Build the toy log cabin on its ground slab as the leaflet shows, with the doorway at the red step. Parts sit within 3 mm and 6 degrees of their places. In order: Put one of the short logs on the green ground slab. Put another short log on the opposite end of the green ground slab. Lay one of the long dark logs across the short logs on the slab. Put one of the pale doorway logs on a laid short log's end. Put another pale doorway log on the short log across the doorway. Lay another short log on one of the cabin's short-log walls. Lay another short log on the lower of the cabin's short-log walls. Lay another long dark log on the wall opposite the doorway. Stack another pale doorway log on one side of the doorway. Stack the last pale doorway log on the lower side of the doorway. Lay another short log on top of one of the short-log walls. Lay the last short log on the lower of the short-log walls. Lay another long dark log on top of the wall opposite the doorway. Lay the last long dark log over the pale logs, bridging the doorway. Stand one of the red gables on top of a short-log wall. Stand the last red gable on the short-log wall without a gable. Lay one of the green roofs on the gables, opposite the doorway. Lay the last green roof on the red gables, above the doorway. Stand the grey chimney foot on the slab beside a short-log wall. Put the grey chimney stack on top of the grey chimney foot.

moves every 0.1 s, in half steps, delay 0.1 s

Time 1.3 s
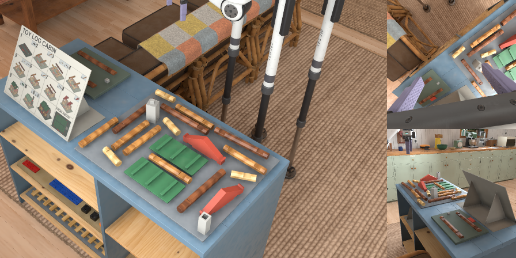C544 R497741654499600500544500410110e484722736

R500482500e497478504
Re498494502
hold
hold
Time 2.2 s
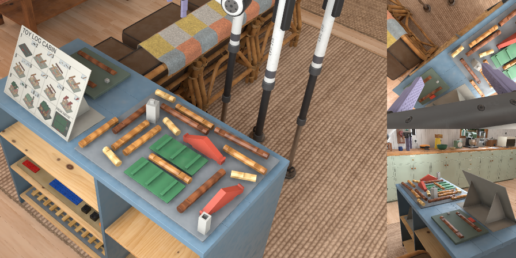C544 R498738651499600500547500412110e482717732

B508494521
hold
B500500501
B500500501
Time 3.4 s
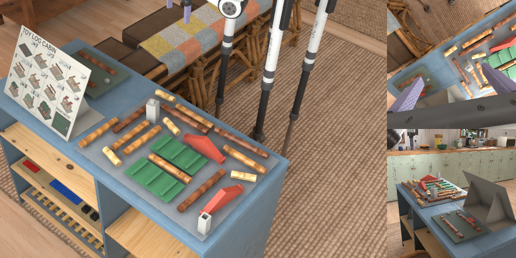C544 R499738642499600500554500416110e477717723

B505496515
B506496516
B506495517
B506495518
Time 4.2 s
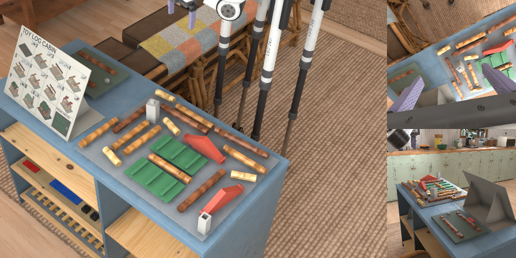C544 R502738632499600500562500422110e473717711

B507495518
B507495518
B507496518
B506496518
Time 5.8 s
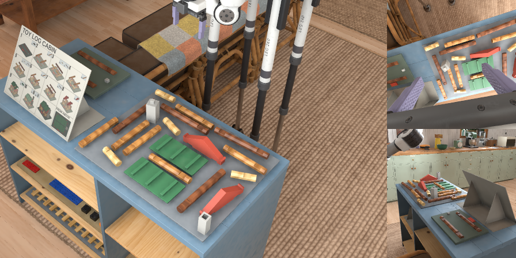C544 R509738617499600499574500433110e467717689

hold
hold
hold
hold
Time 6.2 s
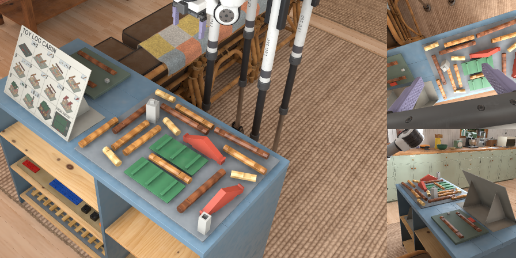C544 R509738617499600499574500433110e467717689

hold
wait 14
R493512495500512500460
R484528489500528500460
R473546481500546500460
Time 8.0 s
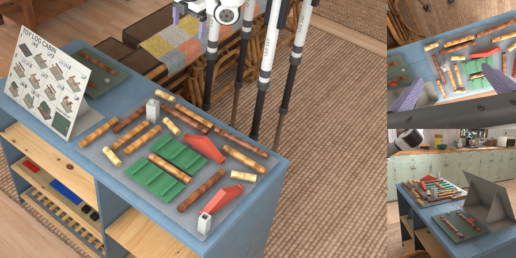C544 R509739617499600499572500431110e467717689

R466556474500558500500
R462564471500564500460
R462566471500566500460
R462566473500566500460e505492509
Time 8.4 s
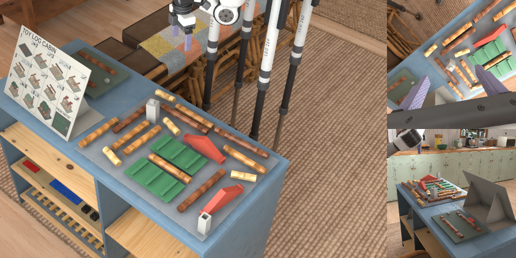C544 R501752611499600500536500407072e467717692

R460564473500566500500e494512499
R460564473500566500500e486530487
R463566469500566500500e486528485
R462566471500568500500e492518486
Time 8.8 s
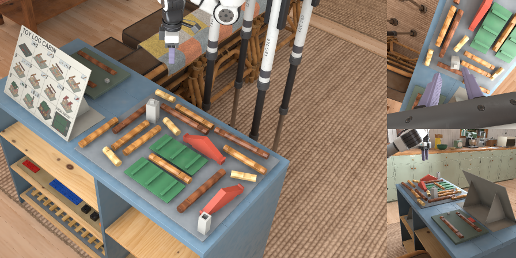C544 R494763606500600501495501400039e466719691

R462564471500568502500e485538483
R462564471500566502500e485542481
R460566471500566500500
R462566471500566500500
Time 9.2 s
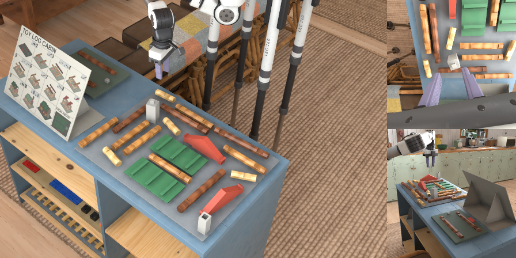C544 R485779600500600501444501417039e463727687

R462564471500566500500
R462564471500566500500
R460566471500566502500
R460566471500566502500
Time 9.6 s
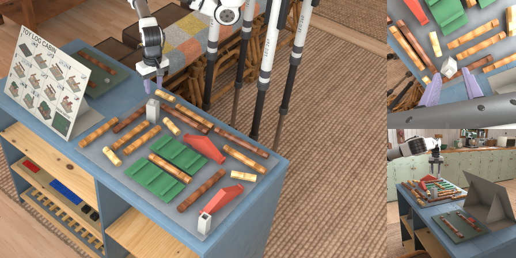C544 R478791595501600501415501447039e462729683

R462566471500566502500
R462566471500568500500
R462564471500568500500
R460564471500566500500
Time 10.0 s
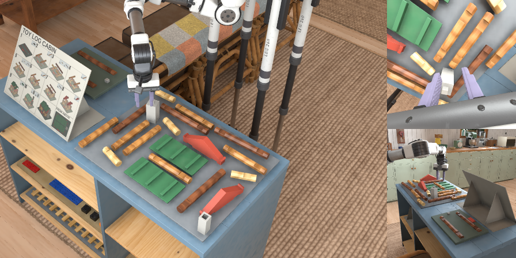C544 R469804589500600501400500492039e462734678

R460566471500566502500
R460566471502566502500
R464564473500564500500
R471556479500552502500
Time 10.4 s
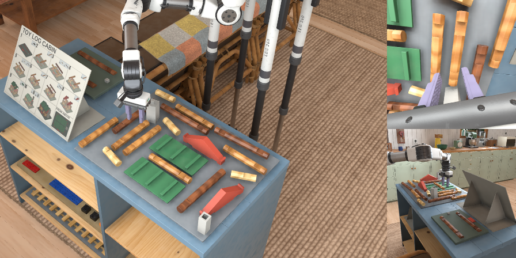C544 R461818583500600500408500539039e461740671

R478546484500536502500
R490526490500520500500
hold
hold
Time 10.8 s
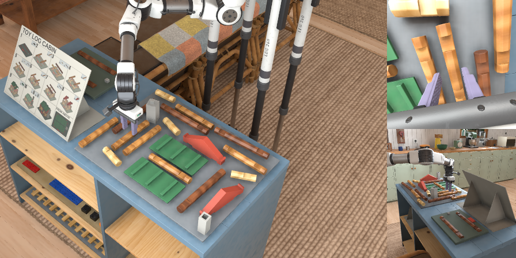C544 R456827579500600500423500563039e461746667

hold
hold
R498522502500498502500
R495544503
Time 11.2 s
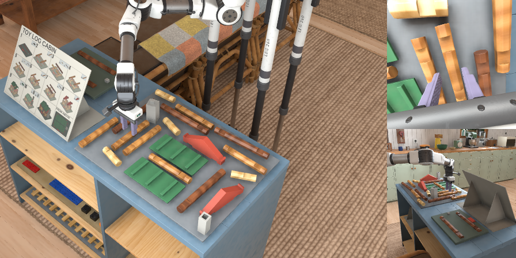C544 R456827579500600500423500564039e461746667

R495550503
R498538500
R500520500
hold
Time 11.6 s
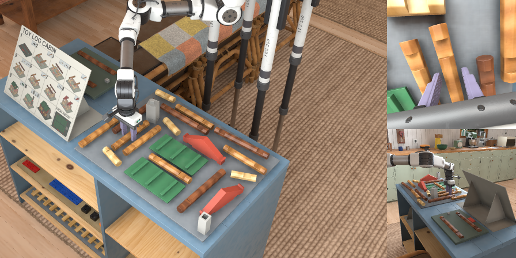C544 R455836580500600500422500563039e461750666

hold
R500500500500500500461
hold
hold
hold
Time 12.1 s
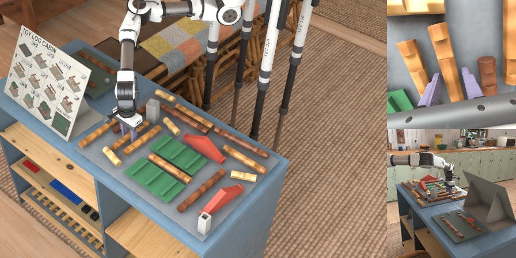C544 R455836580500600500422500563034e461750666

hold
hold
R500498500
R500488500
R500474500
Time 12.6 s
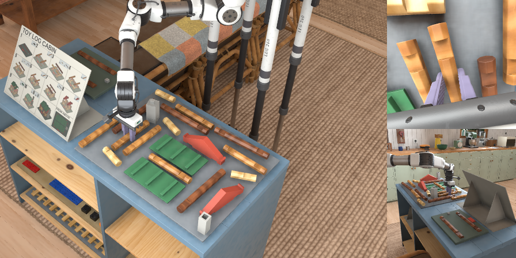C544 R455836580500600500422500563025e461750666

R500458500
R500450500
R500456500
R500472500
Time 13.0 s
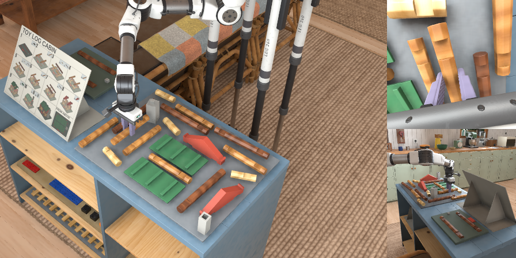C544 R455828580500600500422500563025e461746667

R500486500
hold
hold
hold
R498478500
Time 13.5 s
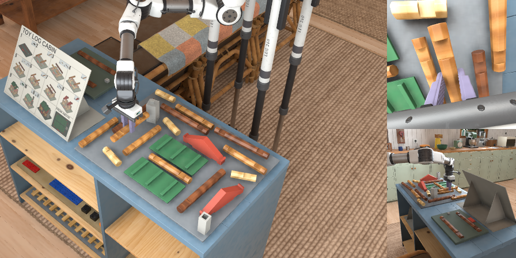C544 R455825580500600500422500563025e461744667

R498454502
R499424504
R502410511
R509422530
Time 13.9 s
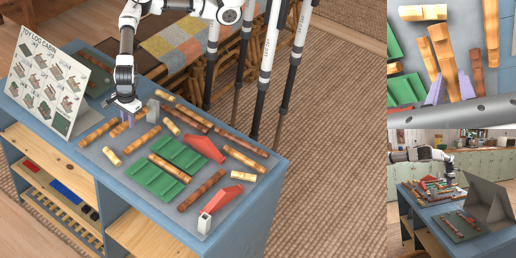C544 R455817580499600500422500563025e462740669

R513448555
R512476583
R508494603e495488599
R499510611e497498607
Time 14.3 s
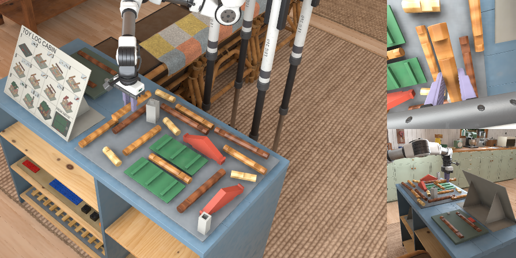C544 R457805590499600500422499563025e462731680

R487520609e504500604
R473528605
R462528603
R450528599
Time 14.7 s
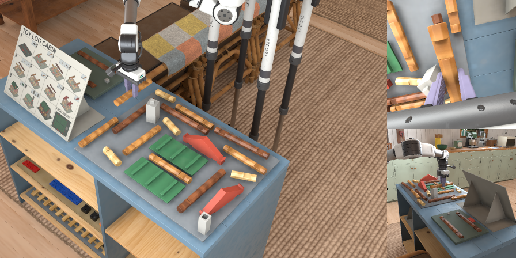C544 R456808613499600500422500563025e463731701

R443528594
R436530588500500500500
R430528585
R425528582
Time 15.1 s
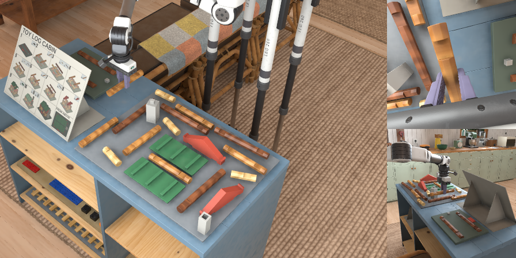C544 R444814633500600500422500563025e466734718

R425528578
R423528578
R423528580
R425528580498500500500
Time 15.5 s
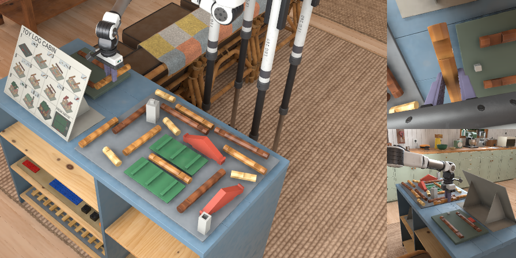C544 R427821652500600501422500563025e470740729

R432530575
R451532558
R469532537
R487522518
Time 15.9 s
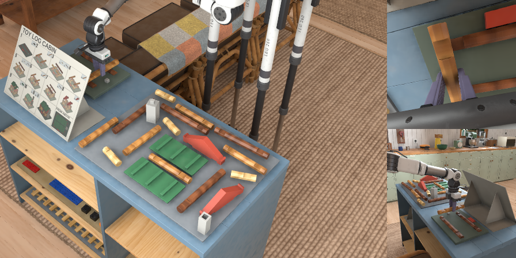C544 R416826666501600500422501563025e471744732

hold
hold
hold
hold
R497514504
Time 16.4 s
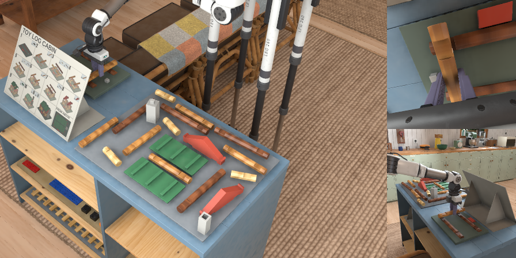C544 R414829668500600500422500563025e472745733

R495526507
R495526505
R498516502
R500514500
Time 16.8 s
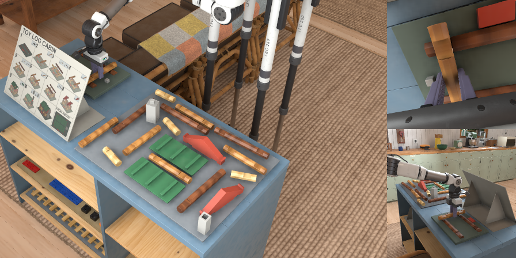C544 R413833669500600500422500563025e471747733

R500514500
hold
hold
R502504498
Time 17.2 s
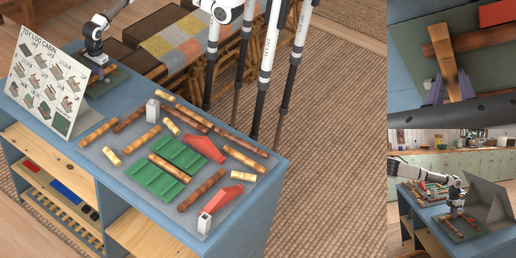C544 R413835669500600500422500563025e471748732

R502502498
R502500498
R502500498500500500512
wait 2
R500500500
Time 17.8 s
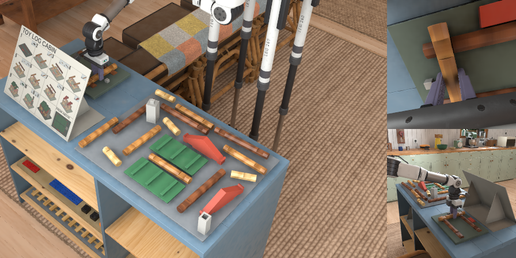C544 R414835669500600500422500563030e471748733

hold
hold
R500496500
R500478500
R502456498
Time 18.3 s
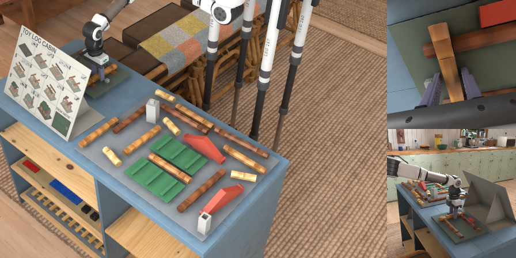C544 R414834669500600500422500563037e471748733

R512444492
R526444480500500500503
R548456458
R567470441
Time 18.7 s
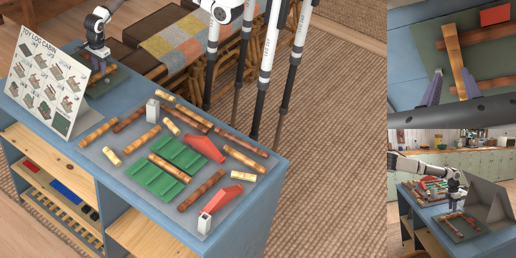C544 R417823666500600500422500563037e472742733

R580476427
R581478421500502500500
R578478416
R574478413e480488452
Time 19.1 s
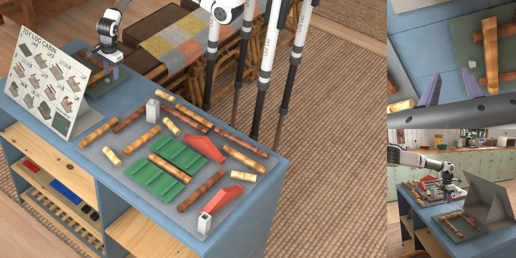C544 R433818650499600500423499564040e471736730

R570478411500500498500e477490443
R567478408e477488435
R563478406e477490425
R560478403
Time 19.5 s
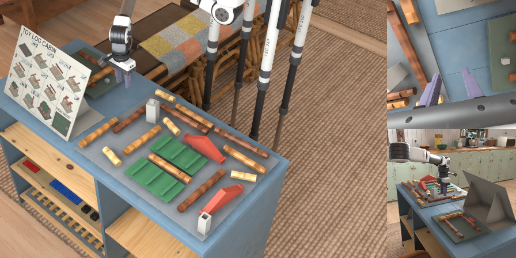C544 R447814631500600500423500564040e467733718

R554480400
R551482397500500500500
R545496396
R540512397
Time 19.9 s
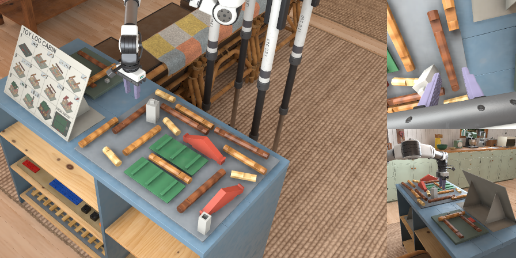C544 R458810610500600500423500564040e463732701

R536534399500502500500
R532548400
R527556403
R522556408500500500500
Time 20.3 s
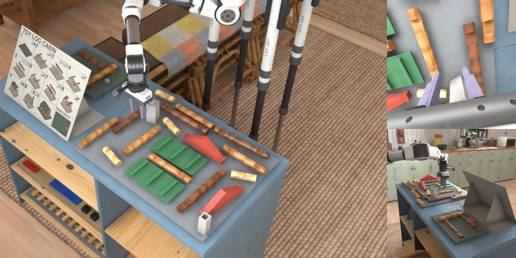C544 R465817589500600500424500565040e461736679

R517548426
R509538447
R503522472
hold
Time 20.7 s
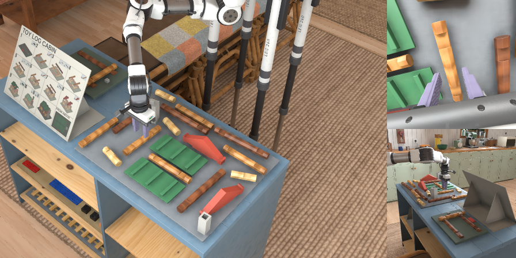C544 R468826574500600501424500564040e463744662

R500500500
hold
R500504500
R500524500
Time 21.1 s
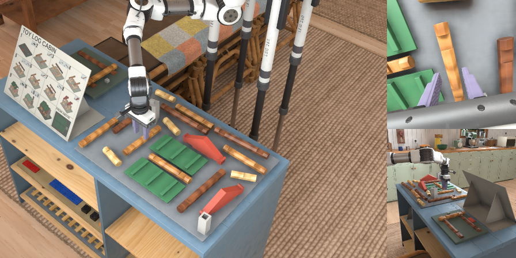C544 R468827574500600500424500564040e463745661

R500546500
R500550500
R500540500
R500520502
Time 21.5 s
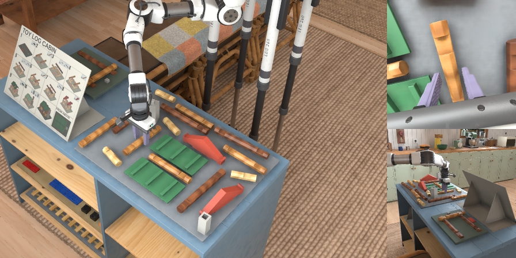C544 R468835574500600500423500564040e463749660

hold
R500500500
R500500500500502500460
hold
R500500500500500500500
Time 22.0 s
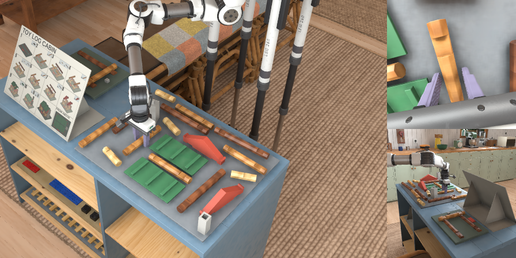C544 R467836574500600500424500565040e463750660

hold
hold
hold
R500498500
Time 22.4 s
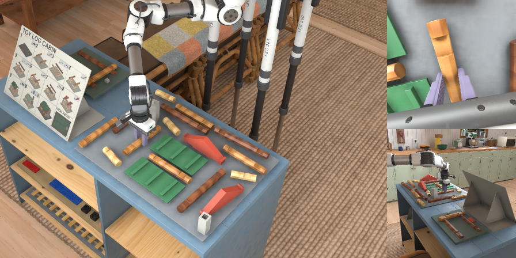C544 R467836574500600500424500565025e463750660

R500488500
R500476500
R500460500
R500450500
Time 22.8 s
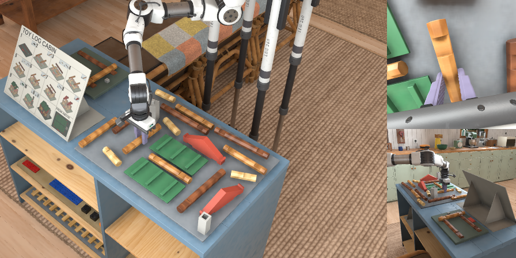C544 R468833574500600500424500565025e463749660

R500456500
R500470500
R498486500
hold
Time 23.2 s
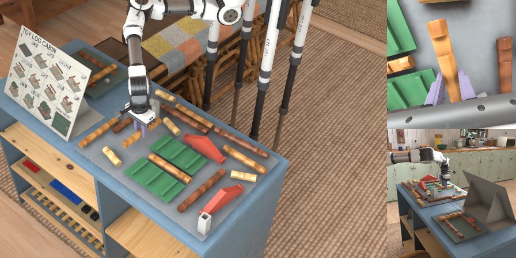C544 R468825574500600500424500565025e463744661

R500500500
hold
R500496500
R499478504
R498456512
R498428522
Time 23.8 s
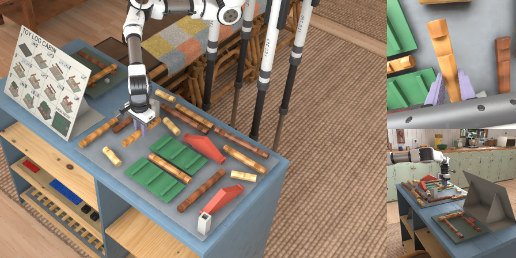C544 R467824574500600500424500565025e463743662

R496412532
R491422551
R487444573
R480470592
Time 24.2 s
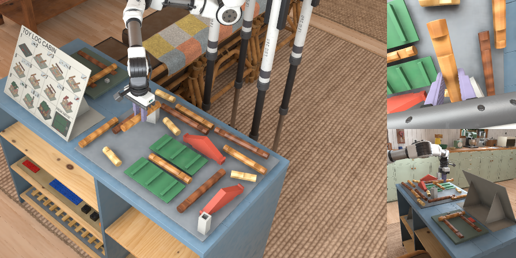C544 R467808581499600500424500565025e463734670

R474488603
R467504608
R461510605500498500500
R456514602e507510601
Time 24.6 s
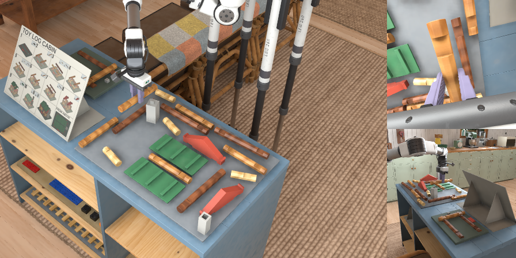C544 R462805602500600500424500565025e462729691

R450516601e511514597
R444518598500500498500e515514588
R441520593
R435520590500500500500
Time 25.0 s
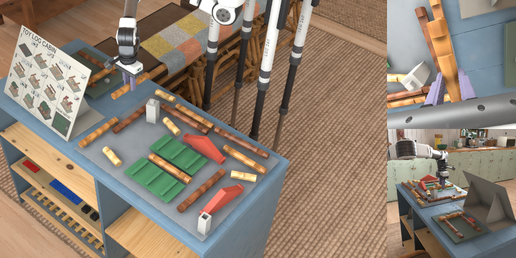C544 R452808623500600500423500564025e465731711

R432520588
R428518585
R427520583
R423520580
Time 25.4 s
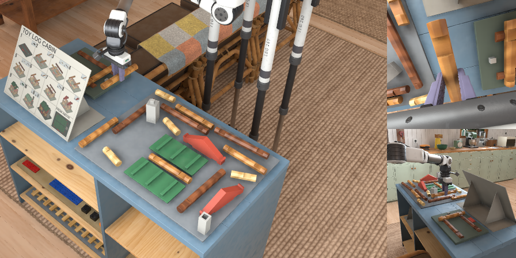C544 R437813644500600500423500564025e470735727

R421520578
R417518577
R417520577500500502500
R418520575
